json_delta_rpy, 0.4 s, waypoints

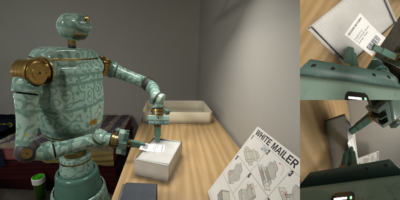R 431 -1 80, 90 40 -19, 18 7 98, 0. L 483 70 87, 13 -37 -92, -79 -60 13, 0. Base. Camera 786 -781 502, -36 90 -23, 93 37 -1

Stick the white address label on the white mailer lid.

{"right": {"position": {"x": 3.9, "y": 0.1, "z": 10.9}, "rotation": {"roll": -2.2, "pitch": 4.3, "yaw": -0.2}}, "left": {"position": {"x": 0.3, "y": 0.0, "z": -3.2}, "rotation": {"roll": 0.1, "pitch": 0.1, "yaw": 0.0}}}
